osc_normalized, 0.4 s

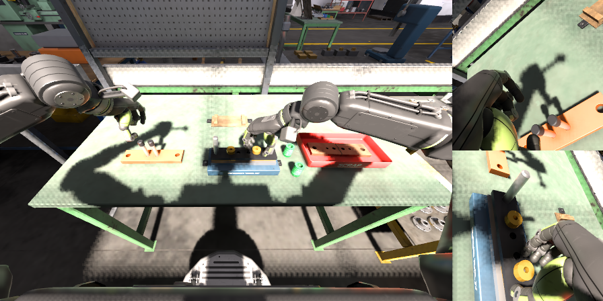R 432 -99 78, 0 0 -100, 59 81 0, 41, tips 15 19 124, 21 75 126, 4 74 126, -13 75 121, -28 77 110. L 459 268 131, 0 0 -100, -100 -2 0, 31, tips 16 -16 107, 16 -79 108, 6 -43 74, -10 -41 66, -22 -39 60. Base. Head 0 48. Camera 100 0 439, 67 0 -74, 0 -100 0

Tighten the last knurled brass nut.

[0.001, 0.005, 0.000, 0.000, -0.003, 0.032, 0.20, 0.001, 0.017, 0.000, 0.000, -0.016, 0.000, 0.000, -0.016, 0.001, 0.001, -0.012, -0.001, 0.000, -0.010, -0.003, 0.000, 0.001, -0.001, 0.000, 0.000, 0.000, 0.36, 0.000, 0.000, 0.000, 0.000, 0.000, 0.000, 0.000, 0.000, 0.000, 0.000, 0.000, 0.000, 0.000, 0.000, 0.000, 0.000, 0.000, 0.000, 0.000, 0.000]
